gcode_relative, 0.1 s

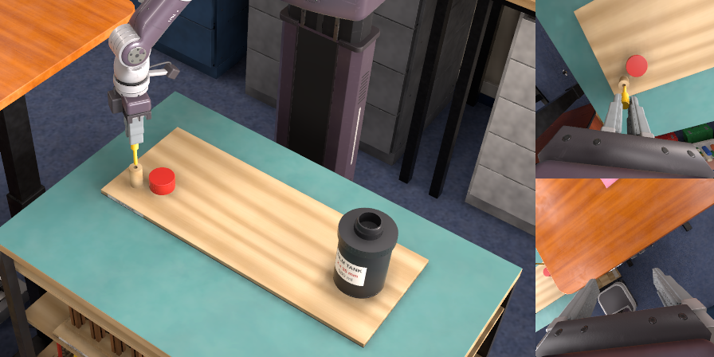R 239 -464 1184, 38 -6 -92, -37 -92 -9, 94. L 542 -49 978, 1 -1 -100, 53 85 0, 14. Base. Camera 1538 908 2212, -60 -38 -70, -57 82 5

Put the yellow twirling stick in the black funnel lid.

T2 G91 G1 X-0.7 Y5.8 Z19.8 A0.0 B0.2 C4.7 S0.3
